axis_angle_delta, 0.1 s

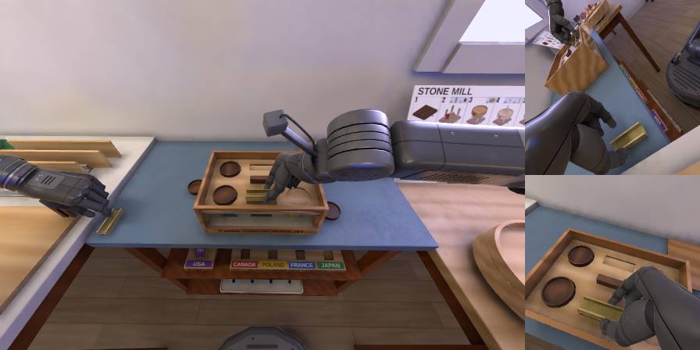R 450 -12 119, -14 47 -87, 98 -2 -18, 10, tips 15 29 124, 15 64 125, 7 45 63, -10 42 56, -22 42 51. L 439 411 49, 8 -11 -99, 3 99 -11, 20, tips 15 -22 125, 16 -71 126, 6 -43 74, -10 -40 66, -22 -39 60. Base. Head 0 32. Camera 202 2 430, 70 0 -72, 0 -100 0

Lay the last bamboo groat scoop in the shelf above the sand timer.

right position: 0.1 -0.1 0.0; gripper: 0.0; thumb: 0.0 0.9 -0.3; index: 0.1 -0.9 -0.3; middle: 0.0 0.0 0.0; ring: 0.0 0.0 0.0; little: 0.0 0.0 0.0
left position: 0.1 -0.2 0.1; gripper: 2.0; thumb: 0.0 0.0 0.0; index: 0.0 0.0 0.0; middle: 0.0 0.0 0.0; ring: 0.0 0.0 0.0; little: 0.0 0.0 0.0
base: 0.0 0.0 0.0
head: -0.1 -0.1
